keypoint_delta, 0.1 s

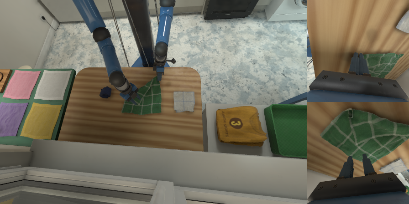R -202 793 283, 21 96 -18, 63 0 77, 30. L -62 864 466, -13 93 -34, 6 -33 -94, 4. Base. Camera 1028, -11 94 32, 99 12 0

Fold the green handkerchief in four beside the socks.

L500500500501495484499506514 B500500500
